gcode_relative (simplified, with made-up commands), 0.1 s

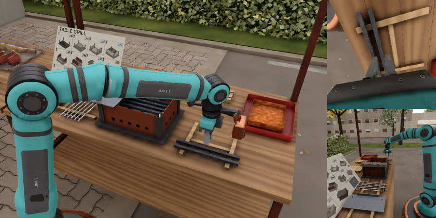R 620 -329 73, 0 1 -100, 96 26 0, 20. Base. Camera -106 -711 796, 62 52 -59, 64 -77 0

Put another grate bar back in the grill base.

G4 P0
